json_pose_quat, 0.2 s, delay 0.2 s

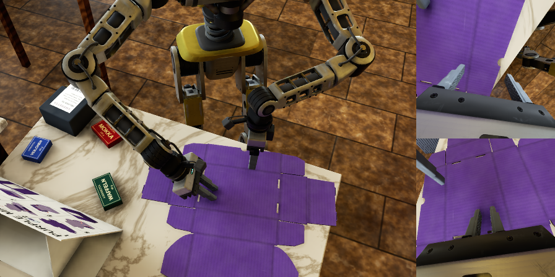R 502 -158 18, 25 63 -73, 93 -36 1, 20. L 406 -11 35, 4 -1 -100, -93 36 -4, 90. Base. Camera 1032 -309 987, -59 15 -80, 23 97 2
{"right": {"position": [0.502, -0.158, 0.018], "rotation": [0.205, -0.767, -0.527, -0.303], "gripper": 0.020}, "left": {"position": [0.406, -0.011, 0.035], "rotation": [0.013, -0.563, 0.826, -0.016], "gripper": 0.090}, "base": [0.000, 0.000, 0.000]}

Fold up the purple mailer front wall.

{"right": {"position": [0.500, -0.158, 0.008], "rotation": [0.203, -0.770, -0.528, -0.296]}, "left": {"position": [0.407, -0.011, 0.025], "rotation": [0.049, -0.562, 0.822, -0.073]}}
